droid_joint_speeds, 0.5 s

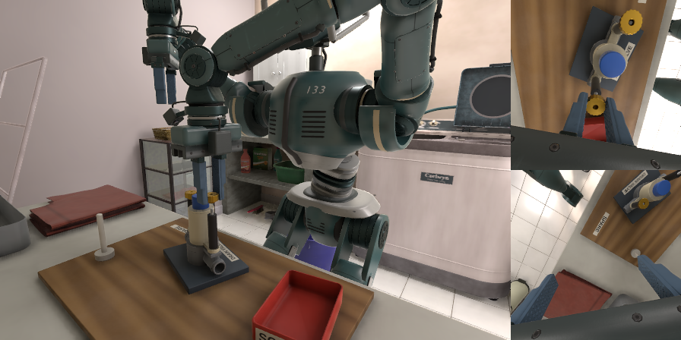R joints 149 42 -119 106 -47 93 94, 371 -191 1140, 0 0 -100, 65 76 0, 110. L joints 129 16 -126 98 -52 66 148, 437 57 973, -1 0 -100, -100 6 1, 23. Torso joints 337. Base. Camera 714 437 1125, -70 -68 -23, -70 72 0

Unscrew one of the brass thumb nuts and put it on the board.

[0.00, 0.00, 0.00, 0.01, 0.00, 0.00, 0.00, 0.00, -0.22, 0.13, 0.31, -0.01, -0.28, 0.23, -1.67, 1.00, 0.000, 0.000, 0.000, 0.000]
